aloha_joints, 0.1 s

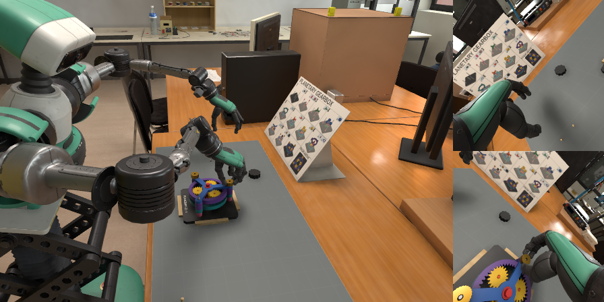R joints 106 29 -99 105 53 -70 77, 556 0 826, 0 1 -100, 99 15 0, 16, tips 14 31 124, 24 63 125, 6 62 124, -10 42 56, -22 41 51. L joints 115 70 -104 102 81 -50 20, 596 296 861, 0 0 -100, -96 28 0, 67, tips 15 -6 124, 24 -88 125, 6 -87 125, -10 -40 66, -21 -39 60. Torso joints 156. Base. Camera 401 -784 1377, 16 86 -49, 98 -17 2
[2.000, 1.223, -1.811, 1.781, 1.410, -0.872, 0.349, 0.69, 0.015, -0.006, 0.124, 0.024, -0.088, 0.125, 0.006, -0.087, 0.125, -0.010, -0.040, 0.066, -0.021, -0.039, 0.060, 1.846, 0.515, -1.724, 1.840, 0.930, -1.214, 1.336, 0.17, 0.014, 0.031, 0.124, 0.024, 0.063, 0.125, 0.006, 0.062, 0.124, -0.010, 0.042, 0.056, -0.022, 0.041, 0.051, 0.156, 0.000, 0.000, 0.000]

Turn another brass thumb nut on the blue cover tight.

[1.998, 1.220, -1.813, 1.777, 1.411, -0.869, 0.348, 0.69, 0.015, -0.006, 0.124, 0.024, -0.087, 0.125, 0.006, -0.087, 0.125, -0.010, -0.040, 0.066, -0.021, -0.039, 0.060, 1.825, 0.332, -1.703, 1.708, 0.934, -1.578, 1.797, 0.01, 0.018, 0.052, 0.117, 0.022, 0.053, 0.122, 0.006, 0.054, 0.121, -0.010, 0.042, 0.056, -0.021, 0.042, 0.051, 0.156, 0.000, 0.000, 0.000]
